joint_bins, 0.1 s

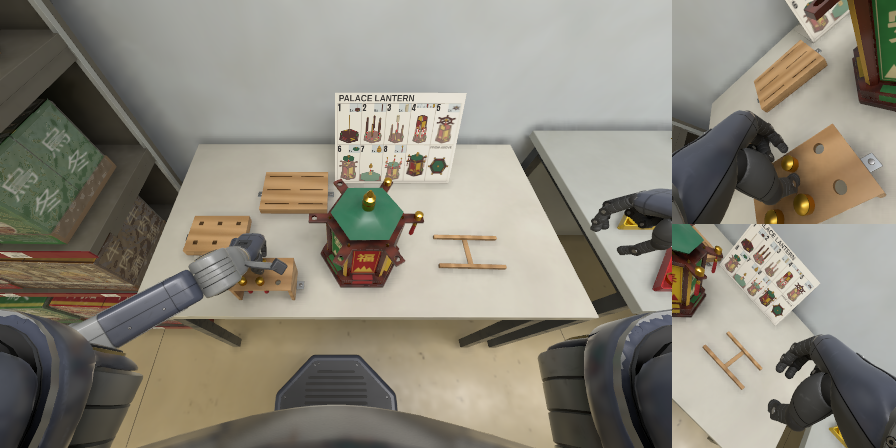R joints 101 58 -52 96 79 -95 -34, 343 -506 333, 0 0 -100, 97 25 0, 36, tips 14 21 124, 24 72 125, 6 72 125, -9 40 66, -21 39 60. L joints 81 51 -126 115 7 -60 62, 395 194 111, 1 0 -100, -100 1 -1, 18, tips 15 -24 124, 15 -70 125, 6 -43 74, -10 -40 66, -21 -39 59. Torso joints 686. Base. Head 0 57. Camera 102 -1 754, 54 0 -84, 0 -100 0

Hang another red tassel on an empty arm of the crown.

128 128 128 128 128 128 128 96 128 128 128 128 128 128 128 128 128 128 128 128 128 128 128 128 128 128 128 128 128 128 40 128 126 128 127 130 128 128 128 128 128 128 128 128 128 128 128 128 128 128 128 128
